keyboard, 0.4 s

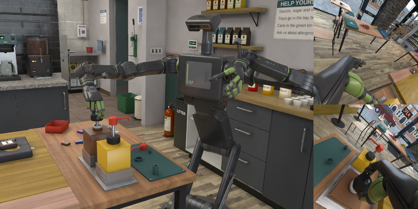R -271 384 1311, 0 100 -1, 57 -1 -82, 48, tips 15 14 124, 24 77 125, 6 77 125, -11 42 56, -22 42 51. L 253 200 1148, -86 45 -25, -37 -21 91, 96, tips 15 12 123, 21 -106 124, 4 -106 125, -13 -107 122, -28 -104 102. Base. Camera 613, 1 24 97, 100 -2 0

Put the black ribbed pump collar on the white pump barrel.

R> f31 w1 x15
